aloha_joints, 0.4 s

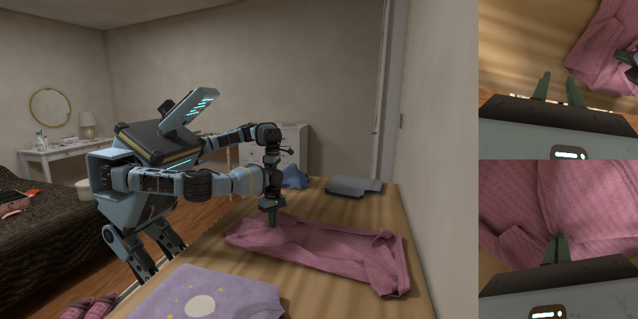R joints 118 -5 -93 54 -92 86 -87, 587 56 806, 0 0 -100, -55 -84 0, 3. L joints 137 47 -96 100 100 -93 54, 526 247 939, 1 0 -100, 1 -100 0, 32. Torso joints 331. Base. Camera 915 -903 1333, -43 87 -24, 90 43 -4
[2.391, 0.819, -1.671, 1.754, 1.752, -1.626, 0.938, 0.29, 2.062, -0.089, -1.621, 0.947, -1.606, 1.493, -1.526, 0.03, 0.331, 0.000, 0.000, 0.000]

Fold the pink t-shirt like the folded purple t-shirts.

[2.390, 0.819, -1.671, 1.752, 1.751, -1.627, 0.936, 0.29, 2.061, -0.094, -1.622, 0.942, -1.608, 1.491, -1.525, 0.00, 0.331, 0.000, 0.000, 0.000]
